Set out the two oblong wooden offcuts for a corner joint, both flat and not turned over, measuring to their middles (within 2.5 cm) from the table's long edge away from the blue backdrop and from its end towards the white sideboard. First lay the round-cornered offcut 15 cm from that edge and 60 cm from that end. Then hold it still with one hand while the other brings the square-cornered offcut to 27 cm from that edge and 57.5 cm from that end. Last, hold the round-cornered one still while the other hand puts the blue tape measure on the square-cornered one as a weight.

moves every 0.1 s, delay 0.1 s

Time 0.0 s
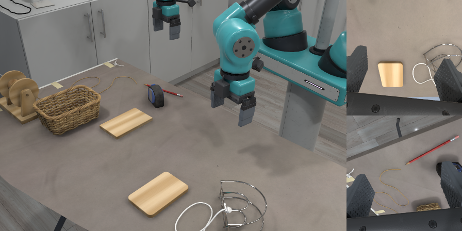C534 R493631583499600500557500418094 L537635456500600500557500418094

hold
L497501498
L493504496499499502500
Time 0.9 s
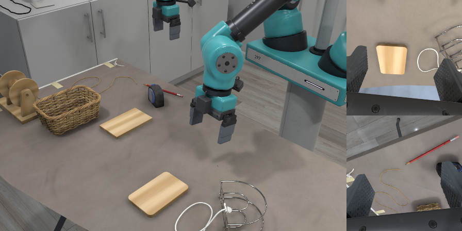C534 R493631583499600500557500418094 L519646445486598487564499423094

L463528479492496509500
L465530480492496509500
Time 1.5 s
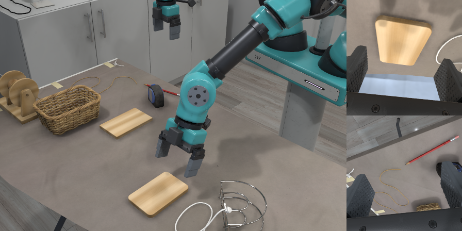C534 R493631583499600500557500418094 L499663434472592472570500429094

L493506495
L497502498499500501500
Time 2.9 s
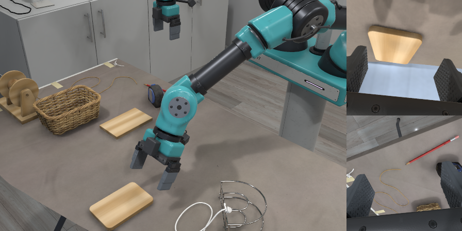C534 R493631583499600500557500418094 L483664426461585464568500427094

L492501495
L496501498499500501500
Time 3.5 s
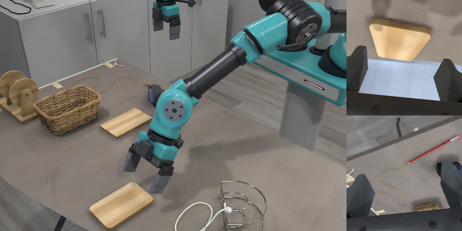C534 R493631583499600500557500418094 L481664425460584463568500427094

L491504494498500502500
L485507490496500504500
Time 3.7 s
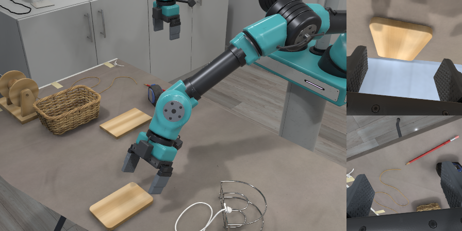C534 R493631583499600500557500418094 L479665423459583462568500427094

L478510486494500507500
L480513488494500506500
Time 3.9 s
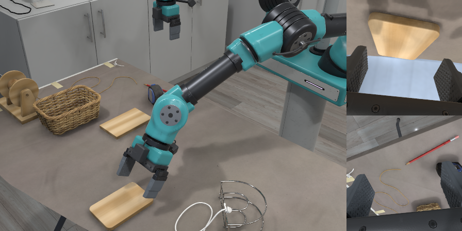C534 R493631583499600500557500418094 L474667421455579458568500427094

L487515492496500504500
L494514495
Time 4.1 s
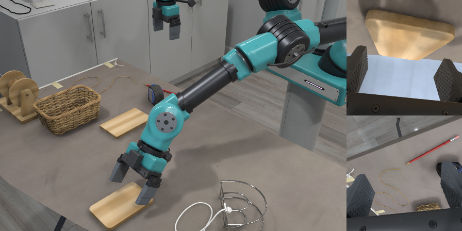C534 R493631583499600500557500418094 L471670419453576456568500427094

L498513498499500501500
L499509500
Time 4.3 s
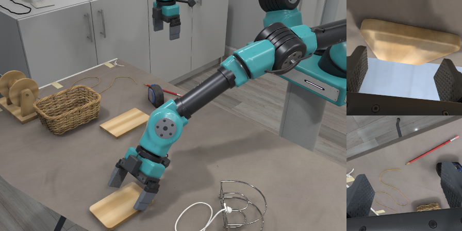C534 R493631583499600500557500418094 L471673418452576456568500427094

hold
hold
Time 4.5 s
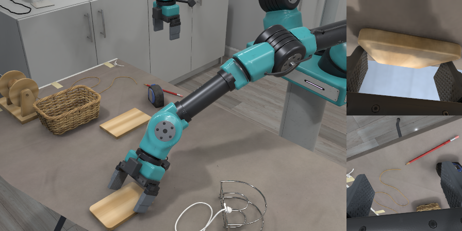C534 R493631583499600500557500418094 L471674419452576455568500427094

L500499500500500500482
hold
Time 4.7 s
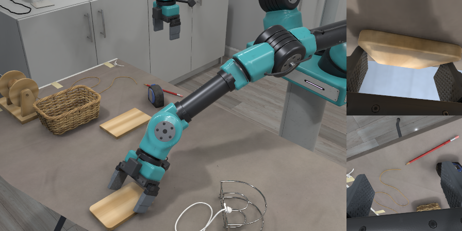C534 R493631583499600500557500418094 L471674418452576455568500427093

hold
hold
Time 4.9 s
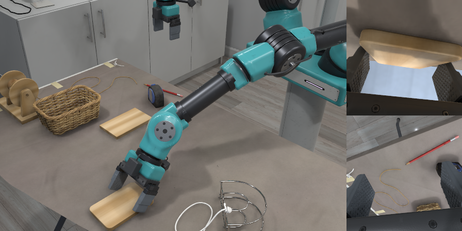C534 R493631583499600500557500418094 L471674418452576455568500427089

hold
L500498500
L501495501
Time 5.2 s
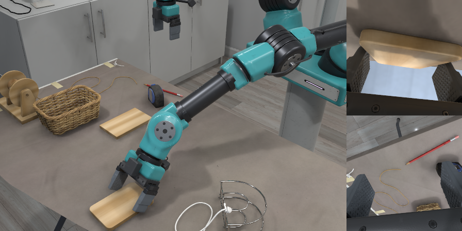C534 R493631583499600500557500418094 L471674418452576455568500427089

L502489502
L503485503
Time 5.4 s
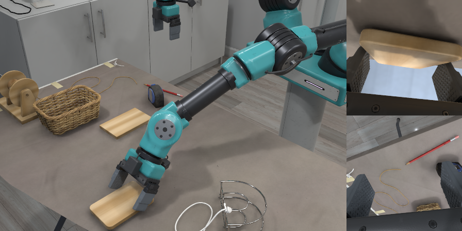C534 R493631583499600500557500418094 L471672419452576455568500427089

L503484503
L502488502
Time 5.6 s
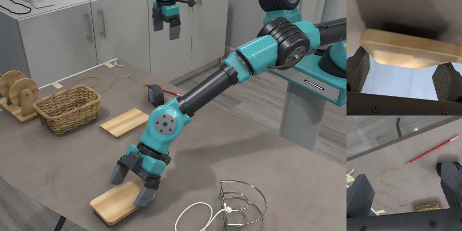C534 R493631583499600500557500418094 L472668420452576455568500427089

L501493501
hold
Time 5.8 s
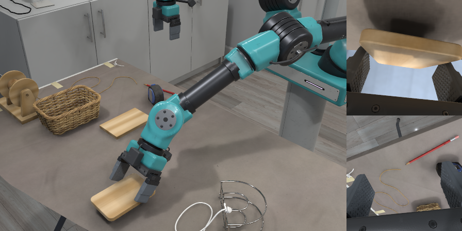C534 R493631583499600500557500418094 L472667420452576455568500427089

hold
L501500501
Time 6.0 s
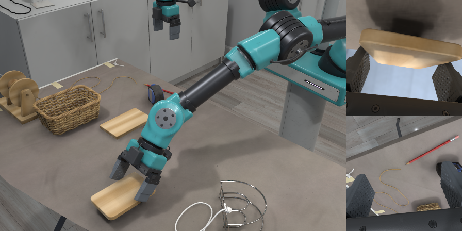C534 R493631583499600500557500418094 L472666420452576455568500427089

L503500506
L507499512
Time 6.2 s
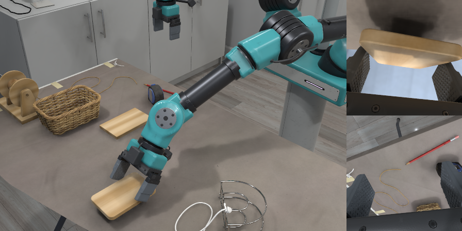C534 R493631583499600500557500418094 L473666421452576455568500427089

L514499523501500499500
L520498533503500498500
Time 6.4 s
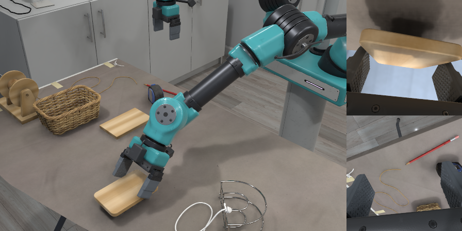C534 R493631583499600500557500418094 L477666427453576456568500427089

L524497542503500497500
L527498546503500497500
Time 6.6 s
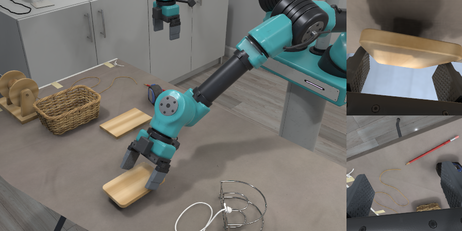C534 R493631583499600500557500418094 L480666434454578457568500427089

L528498548503500498500
L528499548503500498500
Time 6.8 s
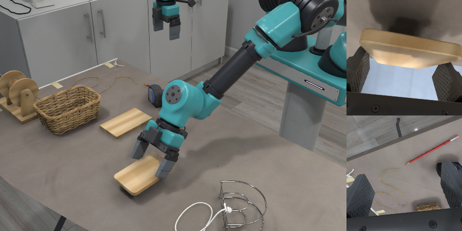C534 R493631583500600500557500418094 L486665444455579458569500427089

L528499549
L527501547501499499500
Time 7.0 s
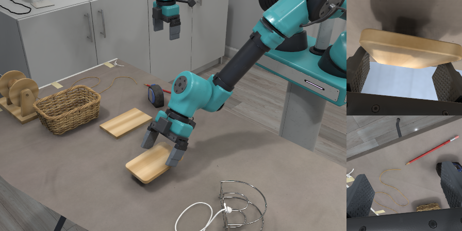C534 R493631583500600500557500418094 L492665454456580459569500427089

L527501548
L526502546500499500500
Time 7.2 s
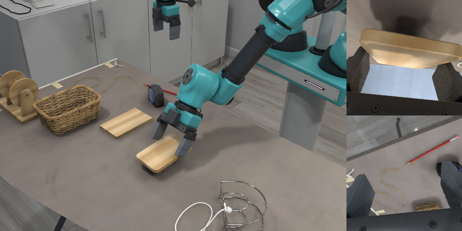C534 R493631583500600500557500418094 L498665465457580459569500428089

R499502495 L527502546499499501500
R497504489500499500500 L527503547498500501500
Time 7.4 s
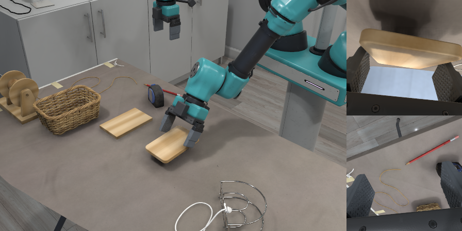C534 R493632583499600500557500418094 L504666474456579458570500428089

R494508478500498500500 L527503547498500502500
R491511469500498500500 L526503547498499502500
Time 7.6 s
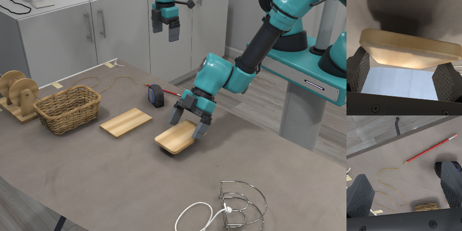C534 R491634576500600500559500419094 L512666487455578456570500428089

R489515461500497500500 L525504544498499502500
R488516457500497500500 L523505541498500501500
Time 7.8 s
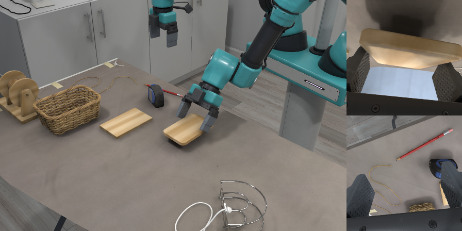C534 R489636570500600500560500420094 L516667494454577455570500429089

R488518454500496500500 L517510529499500501500
R488518455500496500500 L509514516
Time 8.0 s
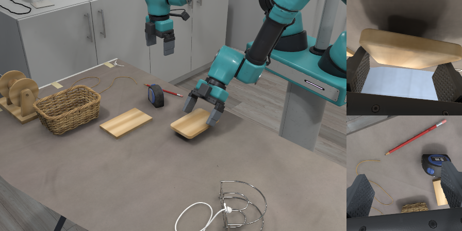C534 R486640560500600500562500422094 L520669501453576454570500429089

R488520454500497500500 L503516506
R488521456500497500500 L501513501499500500510
